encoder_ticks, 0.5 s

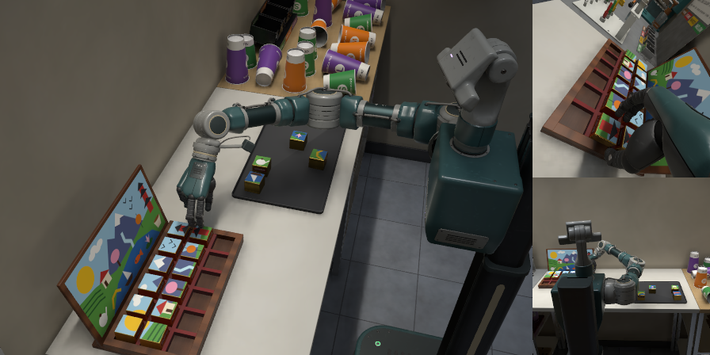R joints 82 13 -72 60 104 -68 -45, 627 111 91, 1 9 -100, 5 99 9, 49, tips 15 15 124, 24 79 125, 6 79 126, -10 41 57, -22 42 51. Torso joints 627. Base. Camera 237 978 1032, 19 -73 -66, -97 -26 0
2985,2193,1224,2735,3229,1270,1535,49,15,15,124,24,79,125,6,79,126,-10,41,57,-22,42,51,627,0,0,2048

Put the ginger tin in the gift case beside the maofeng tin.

2999,2497,1185,3073,3091,1368,1920,50,15,15,124,24,78,125,6,80,125,-10,41,63,-21,39,59,628,0,0,2048
